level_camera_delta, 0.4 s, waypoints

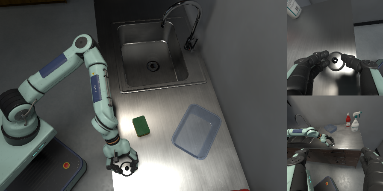R -332 696 -87, 74 54 39, 30 25 -92, 152, tips 0 -92 177, 15 90 178, -15 90 178. L -18 1028 143, 30 81 -50, -95 18 -27, 33, tips 0 29 176, 15 -27 178, -15 -27 178. Camera 1973, 5 89 45, 100 -6 0

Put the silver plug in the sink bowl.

R500500500 L500500500500500500491t500496500i500505500m500505500
